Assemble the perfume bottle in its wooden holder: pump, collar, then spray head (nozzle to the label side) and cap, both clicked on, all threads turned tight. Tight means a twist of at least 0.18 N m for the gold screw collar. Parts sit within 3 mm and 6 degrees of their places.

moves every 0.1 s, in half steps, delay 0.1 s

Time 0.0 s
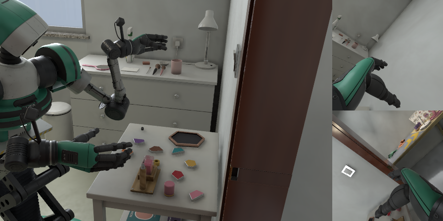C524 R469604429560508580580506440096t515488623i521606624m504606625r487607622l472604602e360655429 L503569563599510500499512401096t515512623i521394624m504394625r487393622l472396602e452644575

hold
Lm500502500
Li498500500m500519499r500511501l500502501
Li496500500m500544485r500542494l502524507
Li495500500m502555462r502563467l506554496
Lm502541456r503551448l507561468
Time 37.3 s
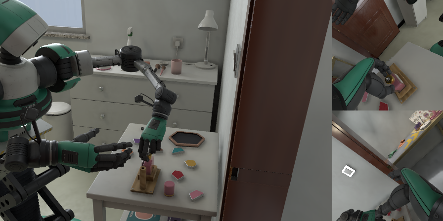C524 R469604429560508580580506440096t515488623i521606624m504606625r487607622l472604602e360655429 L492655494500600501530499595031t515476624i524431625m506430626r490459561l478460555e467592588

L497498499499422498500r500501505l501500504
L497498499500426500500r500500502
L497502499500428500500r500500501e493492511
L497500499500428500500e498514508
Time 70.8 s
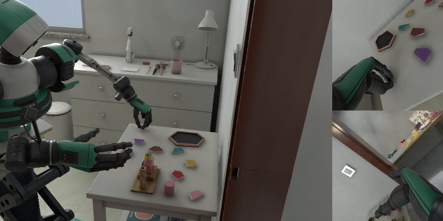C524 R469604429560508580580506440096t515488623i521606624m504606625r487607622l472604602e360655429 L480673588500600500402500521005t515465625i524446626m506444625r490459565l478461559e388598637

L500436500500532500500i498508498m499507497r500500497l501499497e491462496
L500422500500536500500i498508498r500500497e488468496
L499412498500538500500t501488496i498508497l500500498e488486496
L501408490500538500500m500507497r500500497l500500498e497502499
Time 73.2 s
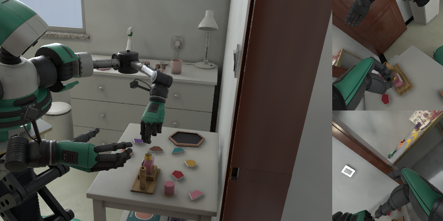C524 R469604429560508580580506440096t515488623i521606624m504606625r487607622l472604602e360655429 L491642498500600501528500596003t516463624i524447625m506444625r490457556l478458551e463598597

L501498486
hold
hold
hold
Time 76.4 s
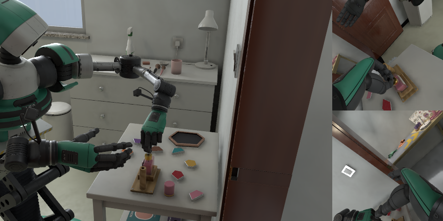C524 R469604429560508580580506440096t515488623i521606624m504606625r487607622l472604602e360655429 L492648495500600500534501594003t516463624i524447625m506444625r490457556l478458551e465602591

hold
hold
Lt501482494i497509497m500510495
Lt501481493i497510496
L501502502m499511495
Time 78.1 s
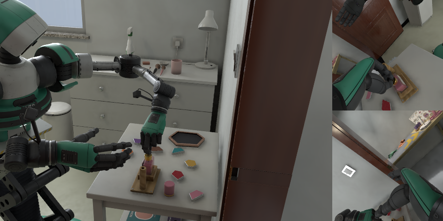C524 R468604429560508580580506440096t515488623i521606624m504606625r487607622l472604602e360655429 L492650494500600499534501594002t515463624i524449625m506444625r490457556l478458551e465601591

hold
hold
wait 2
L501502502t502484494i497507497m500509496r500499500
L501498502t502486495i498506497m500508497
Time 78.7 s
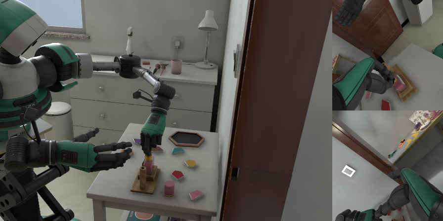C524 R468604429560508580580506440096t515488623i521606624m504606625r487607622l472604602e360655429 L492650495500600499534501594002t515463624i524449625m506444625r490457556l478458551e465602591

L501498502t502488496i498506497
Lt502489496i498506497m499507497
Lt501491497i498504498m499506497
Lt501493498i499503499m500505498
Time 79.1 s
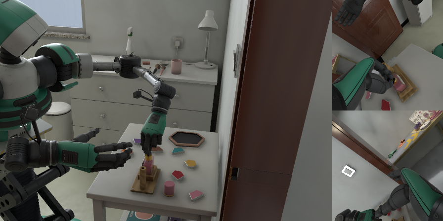C524 R469604429560508580580506440096t515488623i521606624m504606625r487607622l472604602e360655429 L492650495500600500534501594003t515463624i524448625m506443625r490457556l478458551e465601591

Lt501495499i500502500m500504499l500500501
Lt500498500i500501500m500501500l500500501
Lt500500499i500500499m499500500l500500499
Lt500501499i499499499m500499499l500500499
Lt500502499i499498499m500498499
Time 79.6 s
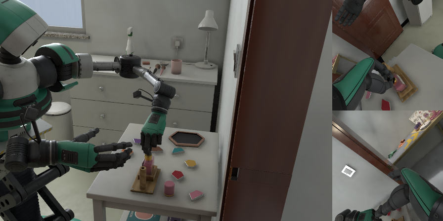C524 R469604429560508580580506440096t515488623i521606624m504606625r487607622l472604602e360655429 L492650495500600500534500594005t515464625i524447626m506442626r490457556l478458551e465601591

Lt500503500i500498500m500498500
Lt500506500i500493500m500495500r500501501l501500501
Lt500509501i501486500m501490500r500500503l501501503
Lt500506501i500485500m501490500r500501505l501502506
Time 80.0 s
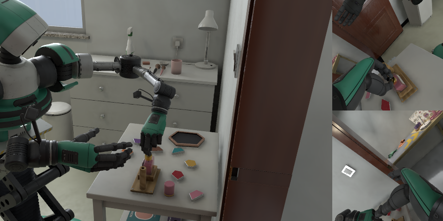C524 R469604429560508580580506440096t515488623i521606624m504606625r487607622l472604602e360655429 L492650495500600500534500594011t515467624i524443625m506439625r490457556l478458550e465601591

Li500493500m500496500r500504505l500501504
Lt500501500i499500500r500502506
Lm500502500l500500502
L500498500r500499503
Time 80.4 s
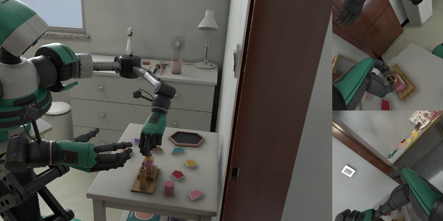C524 R469604429560508580580506440096t515488623i521606624m504606625r487607622l472604602e360655429 L492650495500600500534500594027t515473625i524431625m506431625r490460562l478460555e465601591

L502496499r500500502
L503496498l501500502
hold
hold
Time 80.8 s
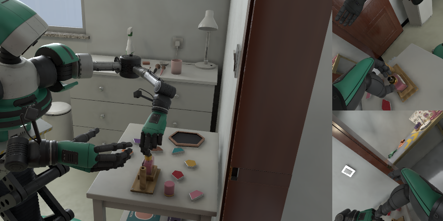C524 R469604429560508580580506440096t515488623i521606624m504606625r487607622l472604602e360655429 L492650495500600500534500594026t515474624i523433625m506432625r490460566l478460558e466601591

Ll500501501
hold
L498498501500496500500
L498498501500484500500
L498498504500470500500
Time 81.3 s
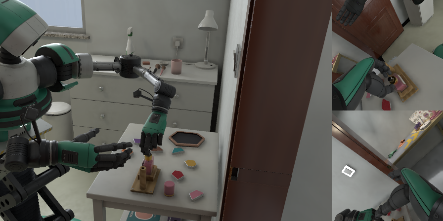C524 R469604429560508580580506440096t515488623i521606624m504606625r487607622l472604602e360655429 L492649494500600500531500595026t515474624i523433625m506432625r490460566l478461559e465601591

L498500504502452499500
L498500501500446500500
L497498499500464500500
hold
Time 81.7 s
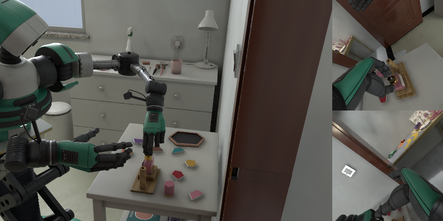C524 R469604429560508580580506440096t515488623i521606624m504606625r487607622l472604602e360655429 L492649495500600500498500600026t515474624i523433625m506432625r490460566l478461559e463600597

L500500500500498500500
hold
Lt500497500i500501500m500503500
Lt500495500i500503500m500505500
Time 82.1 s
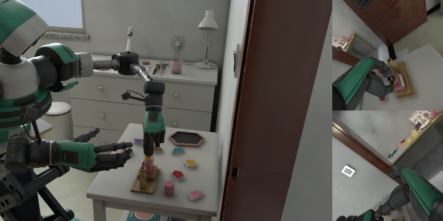C524 R469604429560508580580506440096t515488623i521606624m504606625r487607622l472604602e360655429 L492649495500600500496500600026t515474624i523433625m506432625r490460566l478461559e463600597

Lt500495500i500504500m500505500
Lt500495500m500505500
Lt500496500i500504500m500505500
Lt500496500i500504500m500505500
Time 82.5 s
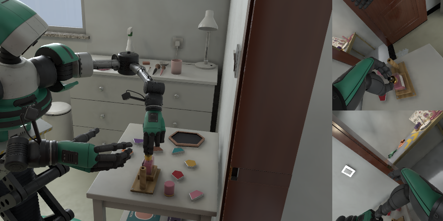C524 R469604429560508580580506440096t515488623i521606624m504606625r487607622l472604602e360655429 L492649495500600500496500600015t515468624i523437625m506439625r490460566l478461559e463600597

Lt500496500m500506500
Lt500495500i500504500m500500499
Lt500495500i500504500
Lt500500499i500504500
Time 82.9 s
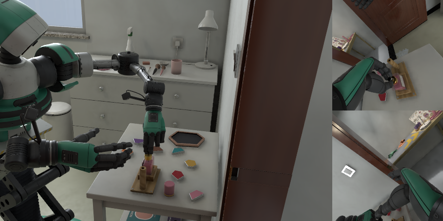C524 R469604429560508580580506440096t515488623i521606624m504606625r487607622l472604602e360655429 L492649495500600500496500600008t515464625i523441625m506441626r490460566l478461559e463600597

Lt500497498i500501499m500505499
Lt501492497i499503498m500507498r500500498l501499498
Lt501490497r500500497
Li499503499m499504499l501499497
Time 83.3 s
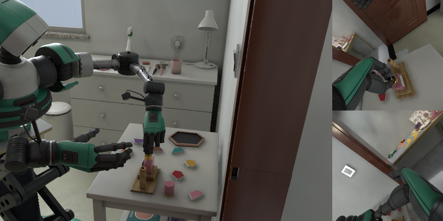C524 R469604429560508580580506440096t515488623i521606624m504606625r487607622l472604602e360655429 L492649495500600500496500600006t515463624i524442625m507443625r490460565l479461558e463600597

Lr500500497
L500492500r500500497l500500498
L500488500i499504499l500500498
L500488500m500504498r500500497l500500498
hold
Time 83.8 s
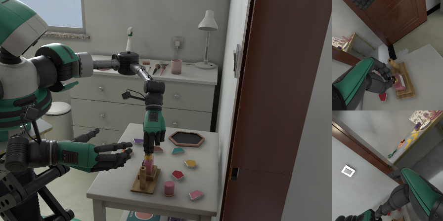C524 R469604429560508580580506440096t515488623i521606624m504606625r487607622l472604602e360655429 L492649495500600500496500600005t515462624i523441625m506443626r490460561l479460555e463600597

Lt501493498r500499497l500499498
hold
Lt501490497i500506498m500505498r500499498l500499498
L498502501t501488496m500506497r500499498l500499498
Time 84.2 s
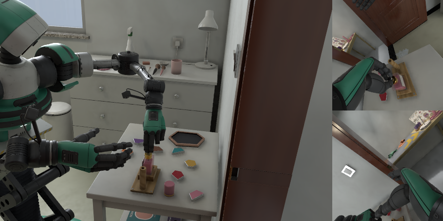C524 R469604429560508580580506440096t515488623i521606624m504606625r487607622l472604602e360655429 L492648495500600500496500600005t515462624i523441625m506443625r490459558l478459553e463599597

L498506501i499506498
L500506500r500499499
L500504500r499498499
hold
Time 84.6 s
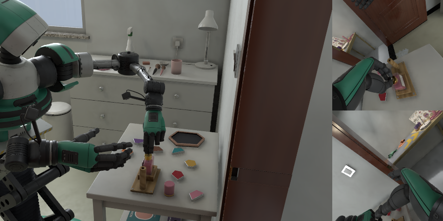C524 R469604429560508580580506440096t515488623i521606624m504606625r487607622l472604602e360655429 L492649495500600500496500600004t515462624i523441625m506443625r490458556l478458551e463600597

hold
L500500500
hold
L500500500500496500500
L498500501500472500500e497490507
L498500501500452500500
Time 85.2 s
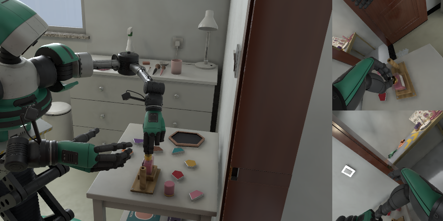C524 R469604429560508580580506440096t515488623i521606624m504606625r487607622l472604602e360655429 L492650495500600500495500600004t515462624i523441625m506443625r489457556l478458551e463600598

L498500501500464500500
hold
hold
hold
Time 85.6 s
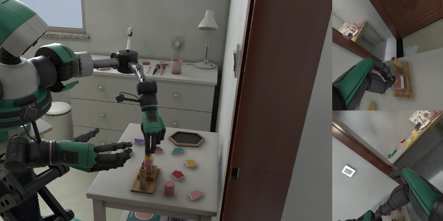C524 R469604429560508580580506440096t515488623i521606624m504606625r487607622l472604602e360655429 L492649495500600500471500596004t515461624i523442625m506443625r489457556l478458551e462598599

Lt500495498i499503499m500503499
Lt499500500i500501500m500501500
Lt500501500i500499500m500499500
Lt500501500i500498500m500498500
Lt500502500i500497500m500498500
Lt500503500i500497500m500497500
Lt500509500i500492500m500491500r500502504l500501503
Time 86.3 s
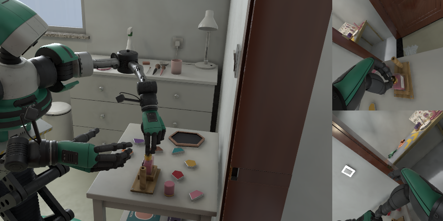C524 R469604429560508580580506440096t515488623i521606624m504606625r487607622l472604602e360655429 L492650495500600500472500596009t515464624i523439625m506441625r489457556l478458551e462598599

Li500494500r500501503
Lt500507500i500497500r500502507l501502506
Lr500500504l501501503
Lr500500504l500500503
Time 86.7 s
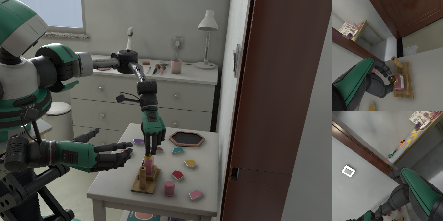C524 R469604429560508580580506440096t515488623i521606624m504606625r487607622l472604602e360655429 L492650495500600500472500596025t515473624i523433625m506433625r490459561l478460555e462598599

Lr500500502l500500502
Lr500500502
hold
L500498500r500500501l501500501
Li500499500r500501501
hold
Lr500501501l500501501
hold
Lt500496500i500504500m500505500
hold
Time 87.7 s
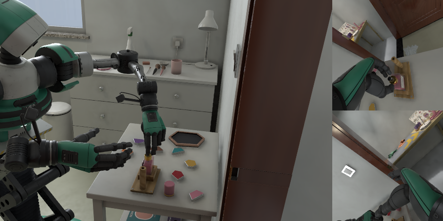C524 R469604429560508580580506440096t515488623i521606624m504606625r487607622l472604602e360655429 L492649495500600500472500596026t515474624i524432625m506432625r490460566l478461559e462598599

Lt500496500i500504500m500505500
Lt500496500i500504500m500505500
Li500504500m500505500
Lt500496500i500505500m500505500
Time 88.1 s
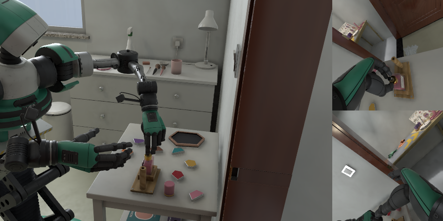C524 R469604429560508580580506440096t515488623i521606624m504606625r487607622l472604602e360655429 L492649495500600500472500596016t515469624i524437625m506438625r490460566l478461560e462598599

Lt500496500i500505500m500505500
Lt500496500i500503500m500505500
Lt500496500i500499500m500505500
Lt500499499i500502499m500501499
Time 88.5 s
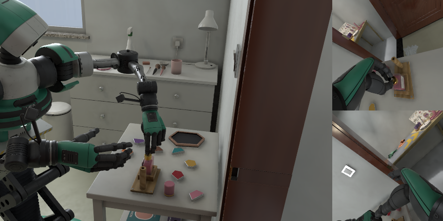C524 R469604429560508580580506440096t515488623i521606624m504606625r487607622l472604602e360655429 L492649495500600500472500596007t515465624i524442626m506444626r490460566l478461560e462598599

Lt501494498i499505499m500503498r500500499l501500499
Lt501492497i499507498m500504497r500500497l501499497
Li499505499
L499502498m500504498r500500497l501500497
